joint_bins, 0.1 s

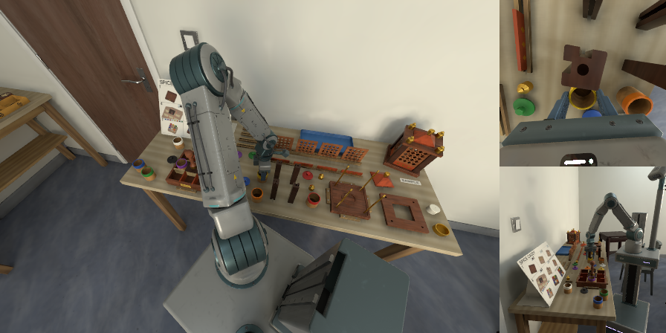R joints 32 40 -41 128 55 31 26, 209 -357 49, 0 0 -100, -60 80 0, 51. Torso joints 559. Base. Head -55 52. Camera -33 89 743, 36 -50 -79, -82 -58 0

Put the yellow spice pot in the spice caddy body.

126 127 126 128 126 129 130 95 128 128 128 128 128 128
